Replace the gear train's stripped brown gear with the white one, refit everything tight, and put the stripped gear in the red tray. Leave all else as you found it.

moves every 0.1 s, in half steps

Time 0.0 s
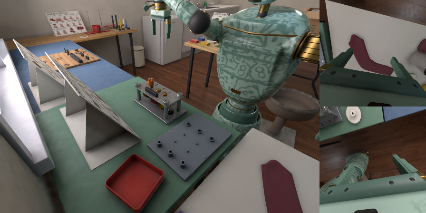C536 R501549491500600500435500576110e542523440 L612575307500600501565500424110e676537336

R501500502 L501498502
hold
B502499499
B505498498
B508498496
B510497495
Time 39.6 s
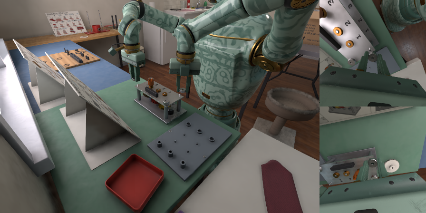C536 R471580417500600499431501573025e470515490 L522580390500600500599500489025e572493346

R450502516500604500500 L544504449500606500500
R450512516500608500500 L548514445499612498500
R453518517500608500500 L550524444499612498500
R456526515500610500500 L551534441499612498500
R462532512498610501500 L553540440497610499500
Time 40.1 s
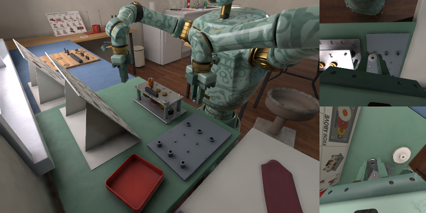C536 R457583421500600500529500596025e468519493 L535584375500600501538501407025e586510327

R466538512498610501500 L553546440497612499500
R470542512498608501500e492528506 L551548441499612498500
R470544511498610501500e493526504 L546548448499610498500
R471544510499610498500 L536548460497608499500
R478548509499610498500 L521546479497600499500
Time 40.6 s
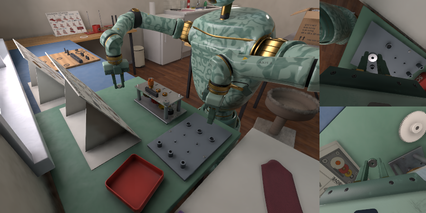C536 R448595424500600500596500527025e465527494 L548597361500600500442500418025e604530317

R485548505498608501500 L507542492497590499500
R493546504498600501500 L503534501500564500500
R498538501498586501500 L501526502500536500500
R502530499500558500500 L501518502
R503524501500532500500 L500514500
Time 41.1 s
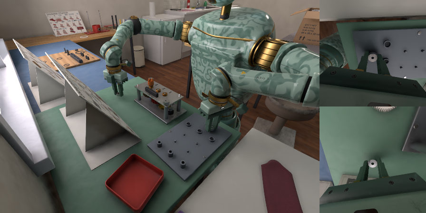C536 R446606425500600500586500449025e464535494 L549605360500600500410500456025e604537317

R500518500500514500500
R501514502
hold
R503502501
L501500502
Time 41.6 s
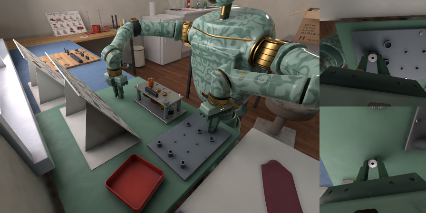C536 R446609425500600500583500444025e464537493 L549606360500600500411500455025e604538316

R500500500
hold
hold
hold
R502500499500500500514 L502502499500502500514
hold
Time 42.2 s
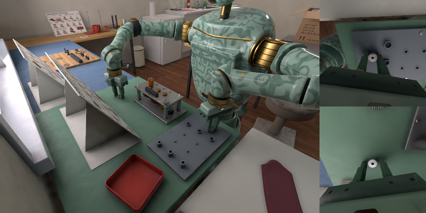C536 R446609425500600500583500444037e464537493 L549607360500600500410500456025e604538316

L502504499500500500500
L501500502
R501496502 L501496502
R501482502 L501480502500502500500
R501466502500506500500 L500464500500510500500
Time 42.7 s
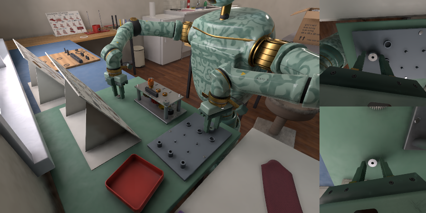C536 R446607425500600500583500444039e464536493 L549605360500600500410500457039e604538316

R501452502498538501500 L500454500500548500500
R505446502500574500500 L497454504500588500500
R516440501500596500500 L482452509500610500500
R533438504499604498500 L463452516499614498500e455480504
R546434506499608498500 L445448525499618498500e433478509
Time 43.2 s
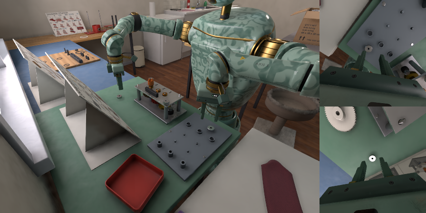C536 R451592425500600499524499403039e465530496 L543592363500600500408500538039e601534317

R555434508499608498500 L432446534500620500500e419478516
R566438507499608498500 L427446536500620500500e415488518
R575444507499608498500 L426450535500618500500e417496521
R584456507501604497500 L426456535500618500500
R591464508501600497500 L424462536500618500500
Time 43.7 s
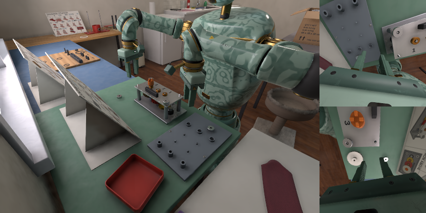C536 R469578427499600499434499425039e466525500 L524579371501600500491500600039e579530322

R588480510499584498500 L426474535500614500500
R580490509499568498500 L427482534501608502500
R566496507501552497500 L436490529501594502500
R554498505501540497500 L449494523499574503500
R538500504499526498500 L465498515499552503500
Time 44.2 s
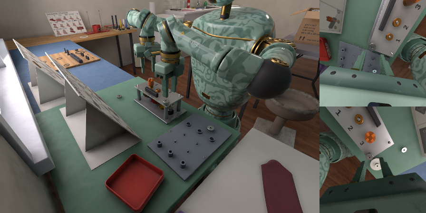C536 R486576429499600500406499466039e466526499 L508576378501600500565500576039e560536331

R523500502499516498500e501496497 L480498510501532502500
R512500501e502492499 L491500504500514500500
Re501498497 L498498501
R503498501
hold
hold
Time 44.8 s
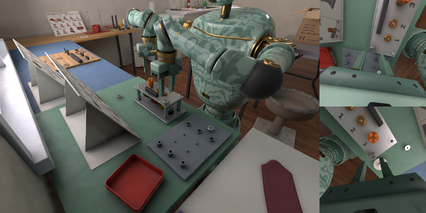C536 R489575429500600500404500473039e466526498 L505575379500600500575500566039e558538333

hold
hold
hold
L503498501
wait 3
R500512500500508500500 L500510500500526500500
R500524500500516500500 L500522500500552500500
R500532500500518500500 L500532500500562500500
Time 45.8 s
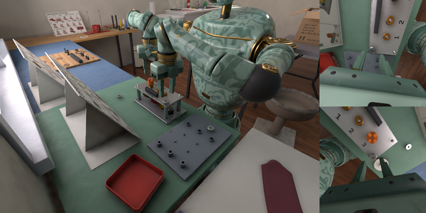C536 R488578429500600500402500479039e465528498 L505578379500600500586500552039e557542333

R500534500500516500500 L500532500500556500500
R500532500500510500500 L503532501500538500500
R500528500 L503530501500518500500
R503522501 L500524500
R503514501500500500474 L500516500500500500474
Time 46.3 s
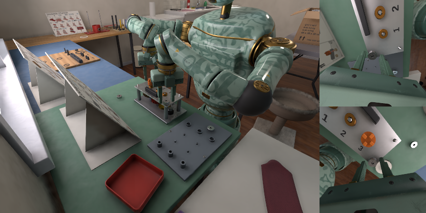C536 R488586429500600500401500486039e464533498 L505586379500600500597499525039e557552334

hold
R500502500 L503502501
hold
R500502500500492500500 L503502501500492500500
R501502502500452500500 L503502501500452500500
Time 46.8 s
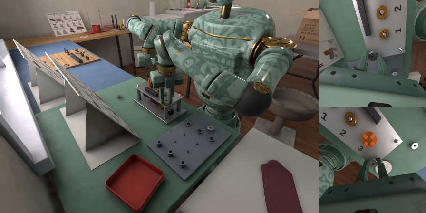C536 R488587429500600500402500481024e464533498 L505586379500600500595500530024e557552334

R501502502501406502500 L503502501500408500500
R501502502501382502500 L503502501500382500500
R502502499501378502500 L503502501500378500500
R502502499501378502500 L503502501502378499500e506462495
R503502501501378502500 L503502501502376499500
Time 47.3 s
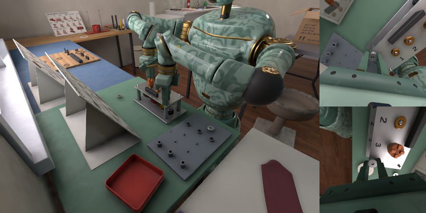C536 R488587429501600500467500406023e465529498 L505586379500600500522500598023e559542332

R503502501501376502500 L503502501502376499500
R503502501501376502500 L504502503500378500500
R503502501501376502500 L504502503500376500500
R503502501501378502500 L504502503502378499500
R503502501501378502500e506476499 L504502503502378499500
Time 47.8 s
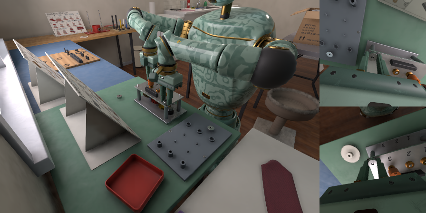C536 R488587429500600500569500428023e466524498 L505586379499600500423500564023e560530332

R503502501500378500500 L504502503502378499500
R501502502501376502500 L504502503502376499500
R501502502501376502500 L504502503502376499500
R501502502501378502500 L504502503502378499500
R501502502501376502500 L504502503502376499500
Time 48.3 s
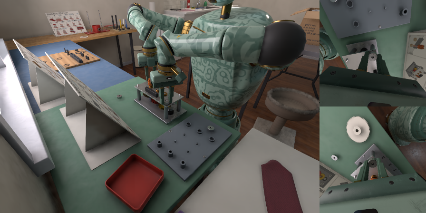C536 R488587429501600499598500518023e467520498 L505586379500600500404500471023e561519335

R501500502502378504500 L504502503502378499500
R501500502502376504500 L504502503500376500500
R501500502502376504500 L504502503500376500500
R501500502501378502500 L505502502500376500500e503448532
R501500502501380502500 L505502502500378500500e503458528
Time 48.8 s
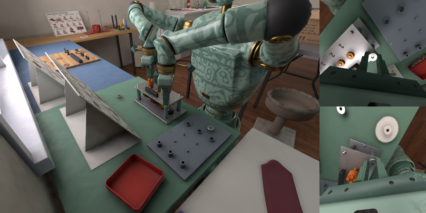C536 R488587429501600500517500599023e468517498 L505586379500600500494500400023e562507342

R501500502501380502500 L504502503500378500500e502476517
R501500502501380502500 L504502503500378500500e500494504
R501500502501378502500 L504502503500376500500e500500500
R501500502501378502500 L505502502500376500500e500500500
R501500502499386503500 L505502502500384500500e500500500
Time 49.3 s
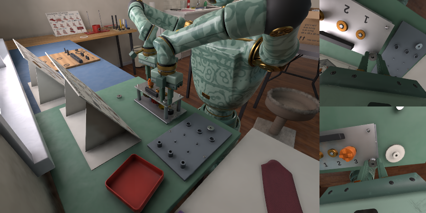C536 R488586429501600500427501568023e469515498 L505586379500600500580500440023e562504344

R501500502499428503500 L505502502500426500500
R501500502501472502500
hold
hold
L503498501
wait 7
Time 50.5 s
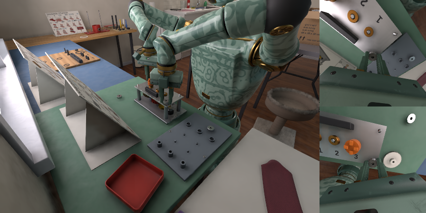C536 R488586429501600500409501541023e470514498 L505586379500600500595500469023e562503344

R503500501501508502510 L503498501500508500510
R502500499501550502500 L503500501500548500500
R502500499500594500500 L503502501500594500500
R500500500500618500500 L503502501500616500500
R500500500499622498500 L500500500500622500500
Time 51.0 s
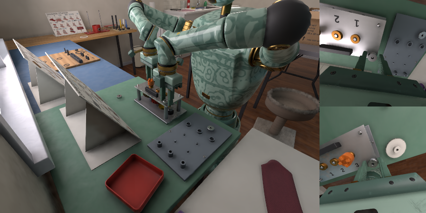C536 R488587429500600500455500589033e469515497 L505586379500600500555500417033e562510339

R501500502499624498500 L500500500500622500500
R501498502498624501500 L500500500500622500500
R500498500500624500500e497506499 L500500500500622500500
R500500500499624498500 L500500500500622500500
R502500499499624498500 L501500502497624499500
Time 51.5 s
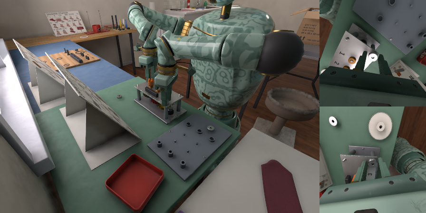C536 R488587429500600500552500585033e468518498 L505586379500600501459500409033e561523334

R501500502498622501500 L501500502498622501500
R501498502500624500500 L501498502500622500500
R502498499499622498500 L502498499500622500500
R502500499499622498500e497510499 L500500500498622501500
R501500502498624501500 L500500500498622501500
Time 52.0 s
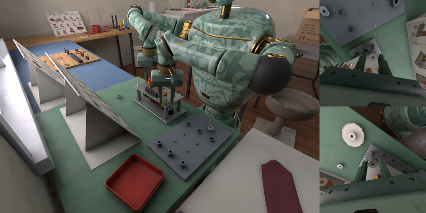C536 R488587429501600500598499480033e467522498 L505586379500600500400500508033e560534332

R501498502498624501500 L500500500498622501500
R501500502500624500500 L500500500500622500500
R500500500499622498500 L501500502499622498500
R502500499499622498500 L501500502498622501500
R503500501499624498500 L501500502498624501500e492550506
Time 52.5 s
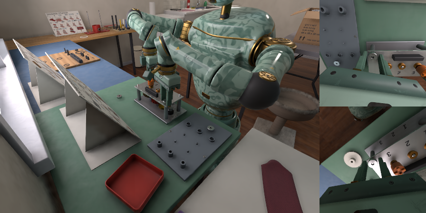C536 R488587429500600500536500407033e466526498 L505586379500600500453500588033e558545332

R503500501500626500500e496514497 L502500499498622501500
R500498500500624500500 L500500500500622500500e495534507
R500498500500624500500 L501498502500614500500
R501500502499624498500 L503498501498574501500e499506503
R501500502499608498487 L502500499498520501487
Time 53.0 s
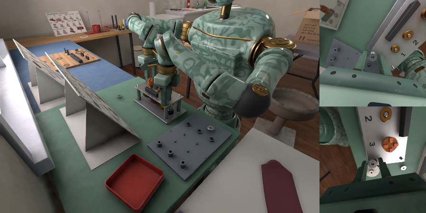C536 R488587429500600500424500435033e465531498 L505586379500600500548500588033e557553334

R503500501500524500500 L500498500500454500500
R502498499501434502500 L501500502502404499500
R502498499501384502500 L502498499502380499500
R502498499500376500493 L503498501500376500500
R503498501500374500504 L503498501500376500495e506458495
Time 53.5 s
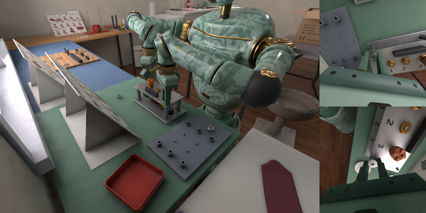C536 R488587429500600500481500402024e465529498 L505586379500600500461500592024e558544332

R503498501501376502500 L503498501502378499500
R503498501501376502500e506474499 L503498501502378499500
R503498501501376502500 L503498501500376500500
R503498501501376502500 L503498501500376500500
R503498501501376502500 L503500501500376500500
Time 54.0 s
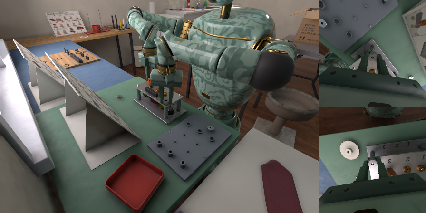C536 R488587429500600499573500432024e466523498 L505586379500600500401500516024e560532332

R503498501501376502500 L504500503500378500500
R503498501501376502500 L504500503500378500500
R501498502501378502500 L502500504500378500500
R501498502501376502500 L502500504500376500500
R501498502501376502500 L501500502500376500500
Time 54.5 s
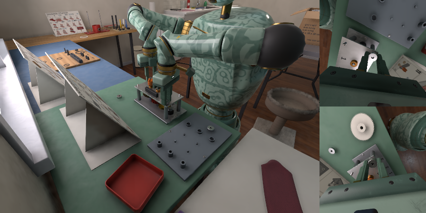C536 R488587429501600499589500547024e467520498 L505586379500600500452500412024e561520335

R501498502501376502500 L503500501501376502500
R501498502501378502500 L503500501501378502500
R501498502501376502500 L503500501500378500500
R501498502501376502500 L503500501500376500500
R501498502501376502500e507482496 L503500501500376500500
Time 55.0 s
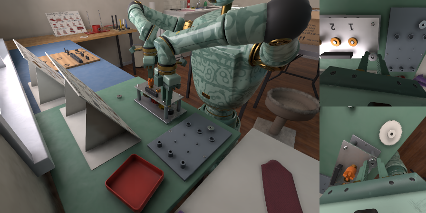C536 R488587429501600500498500600024e468517498 L505586379500600500558500418024e562508341

R501498502501376502500 L503500501500376500500e499468525
R500498500501376502500 L503500501500376500500e499488512
R500498500501376502500 L503500501500378500500
R500498500501384502500 L503500501500386500500
R500498500501426502500 L503500501500426500500
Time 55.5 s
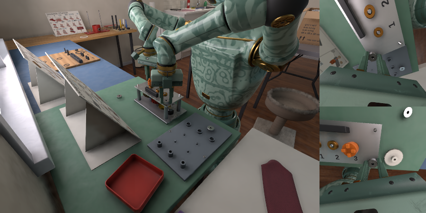C536 R488587429501600500411501546024e469515498 L505586379500600500599500511024e562500347

R500498500501472502500 L503500501500472500500
hold
hold
L502498499500500500500
hold
hold
